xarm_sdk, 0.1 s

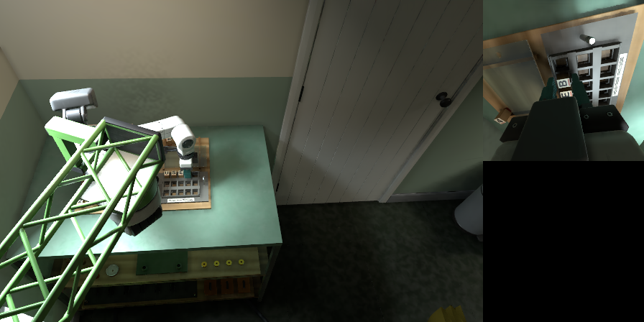R 741 56 55, 0 0 -100, -92 -38 0, 33. Base. Camera -30 -364 1266, 59 14 -79, 31 -95 6
arm.set_servo_cartesian([741.4, 55.9, 55.1, -179.8, 0.1, -67.4])
arm.set_gripper_position(297)
base.move(0.0, 0.0, 0.0)

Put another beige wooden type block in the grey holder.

arm.set_servo_cartesian([737.5, 59.2, 82.0, -179.8, 0.0, -67.4])
base.move(-0.1, 0.2, 0.0)
